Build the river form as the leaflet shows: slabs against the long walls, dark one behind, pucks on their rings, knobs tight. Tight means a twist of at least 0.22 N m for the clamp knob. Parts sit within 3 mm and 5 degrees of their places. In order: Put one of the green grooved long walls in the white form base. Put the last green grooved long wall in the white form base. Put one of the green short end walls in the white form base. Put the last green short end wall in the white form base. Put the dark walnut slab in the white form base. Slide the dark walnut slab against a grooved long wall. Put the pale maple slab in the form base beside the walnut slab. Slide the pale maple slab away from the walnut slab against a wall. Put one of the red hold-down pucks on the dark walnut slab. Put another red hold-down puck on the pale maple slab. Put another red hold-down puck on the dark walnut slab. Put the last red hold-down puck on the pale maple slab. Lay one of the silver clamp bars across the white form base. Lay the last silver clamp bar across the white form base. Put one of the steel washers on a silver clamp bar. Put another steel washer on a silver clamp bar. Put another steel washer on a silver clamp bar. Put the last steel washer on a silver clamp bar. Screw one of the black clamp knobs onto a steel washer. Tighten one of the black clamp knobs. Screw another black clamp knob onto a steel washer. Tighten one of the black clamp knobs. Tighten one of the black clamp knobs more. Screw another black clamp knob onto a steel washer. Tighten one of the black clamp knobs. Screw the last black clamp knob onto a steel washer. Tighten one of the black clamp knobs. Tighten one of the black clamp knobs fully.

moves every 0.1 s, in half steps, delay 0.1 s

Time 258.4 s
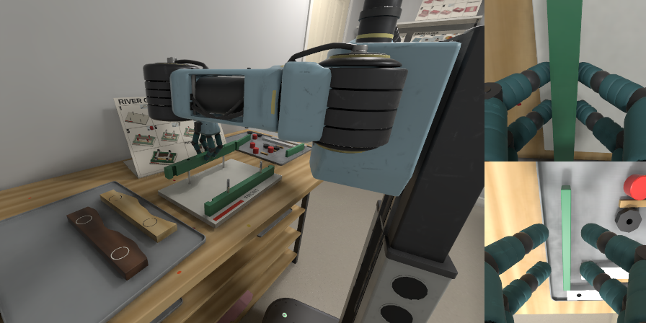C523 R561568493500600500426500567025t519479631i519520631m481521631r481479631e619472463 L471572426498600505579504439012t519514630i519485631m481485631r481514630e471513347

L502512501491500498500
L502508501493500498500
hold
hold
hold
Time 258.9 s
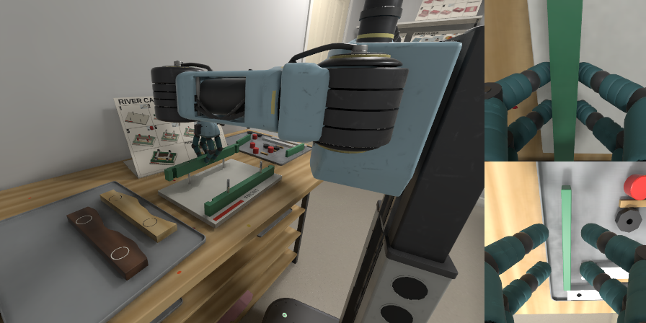C523 R561568493500600500426500567025t519479631i519520631m481521631r481479631e619472463 L471574427499600500579501439012t519514630i519485631m481485631r481514630e472514350

hold
L503508497
L503520497
L501536498
L501544498
L501544498
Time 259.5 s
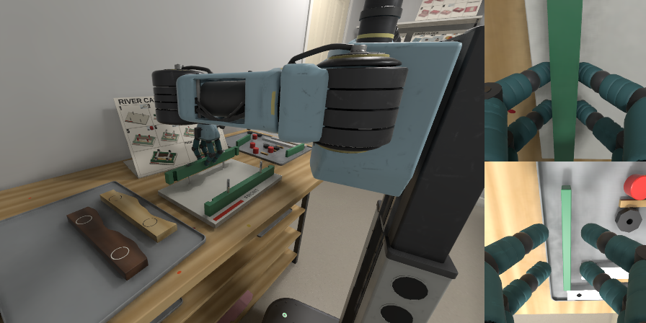C523 R561568493500600500426500567025t519479631i519520631m481521631r481479631e619472463 L471579427499600500579501439012t519514630i519485631m481485631r481514630e473516350

L501538498
L501530498
L501522498
L501512498
hold
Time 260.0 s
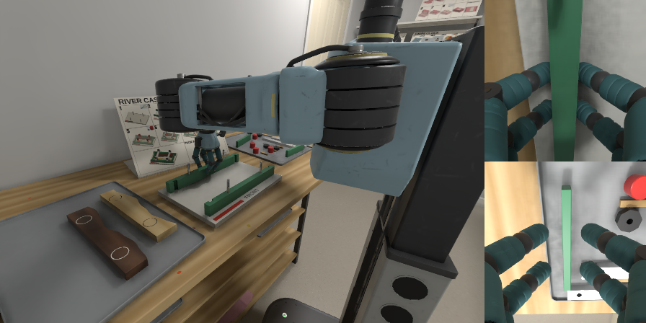C523 R561568493500600500426500567025t519479631i519520631m481521631r481479631e619472463 L471585427499600500579501439012t519514630i519485631m481485631r481514630e473519350

hold
hold
R501514498 L501500498t500484493i500526487m500526487r500475487
R499530498 L501498498t500499500i500499500m500501500r500501500
R499556498 L501486498t500502500i500498500m500498500r500502500
R498574499 L501470498t500504500i500496500m500496500r500504500
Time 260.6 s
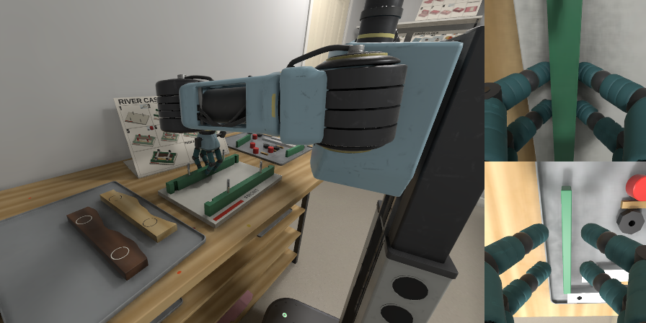C523 R561572493500600500426500567025t519479631i519520631m481521631r481479631e618473466 L471585427499600501579501439017t519516630i519482631m481483631r481516631e473519350

R499580498 L501444498t500509500i500492499m500491499r500509500
R499576498 L501420496t500510500i500492499r500510500
R501558496 L498406492500498500500t500506501i500494500m500494500r500507500
R501540496t500504500i500495500m500495500r500505500 L494404487500494500500t500506500i500494500m500494500r500506500
R501522496 L479426468500482500500t500508500i500491500m500491500r500509500
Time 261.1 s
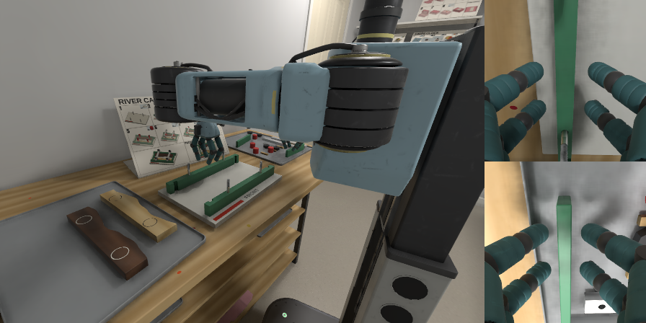C523 R560586493500600500426500567023t519480631i519520631m481520631r481480631e614480473 L470571426499600501580501440036t519527631i519474631m481474631r481526631e472512349

Rt500505500 L460454445500468500500t500507500i500492500
Rt500505500i500495500m500495500r500505500 L438480417500452500500
Rt500504500i500495500m500495500r500505500 L425496398499440498500
R501498498t500505500m500495500r500505500 L416504388499432498500
Rt500505500i500495500m500495500r500505500 L412506383499428498500
